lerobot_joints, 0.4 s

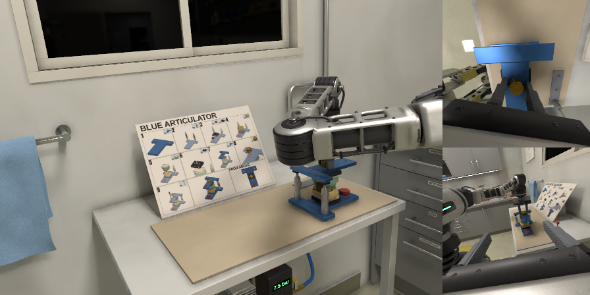R joints 22 26 8 124 -69 89 -37, 342 -116 270, 0 99 -15, 100 1 6, 110. L joints 74 61 -64 118 -91 104 135, 382 258 141, 0 0 -100, 98 -18 0, 36. Torso joints 441. Base. Camera -372 860 474, 90 -34 -28, -38 -92 -8
{"right_j1.pos": 21.6, "right_j2.pos": 25.5, "right_j3.pos": 8.1, "right_j4.pos": 124.3, "right_j5.pos": -69.0, "right_j6.pos": 89.1, "right_j7.pos": -37.1, "right_grip.pos": 100, "left_j1.pos": 74.2, "left_j2.pos": 61.4, "left_j3.pos": -64.1, "left_j4.pos": 118.2, "left_j5.pos": -91.2, "left_j6.pos": 103.9, "left_j7.pos": 134.6, "left_grip.pos": 32, "t1.pos": 441.2, "forward.pos": 0.0, "left.pos": 0.0, "turn_left.pos": 0.0}

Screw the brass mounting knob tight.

{"right_j1.pos": 21.6, "right_j2.pos": 25.5, "right_j3.pos": 8.0, "right_j4.pos": 124.3, "right_j5.pos": -69.0, "right_j6.pos": 89.2, "right_j7.pos": -37.2, "right_grip.pos": 100, "left_j1.pos": 74.0, "left_j2.pos": 61.4, "left_j3.pos": -63.8, "left_j4.pos": 117.8, "left_j5.pos": -91.0, "left_j6.pos": 104.0, "left_j7.pos": 165.4, "left_grip.pos": 0, "t1.pos": 441.4, "forward.pos": -0.2, "left.pos": 0.0, "turn_left.pos": 0.0}
